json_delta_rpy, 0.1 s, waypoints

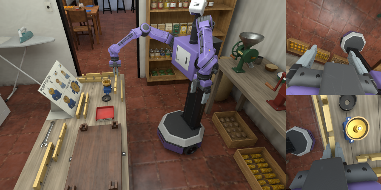R 645 -189 129, 9 31 -95, 96 -27 0, 14. L 313 477 299, 0 0 -100, 0 -100 0, 94. Base. Camera 868 1070 898, -27 -74 -62, -94 35 0

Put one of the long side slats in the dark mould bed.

{"right": {"position": {"x": -16.4, "y": -15.2, "z": 30.0}, "rotation": {"roll": 0.5, "pitch": 0.2, "yaw": -11.1}, "grip": 0.00}, "left": {"position": {"x": 0.4, "y": -0.1, "z": 0.6}}}
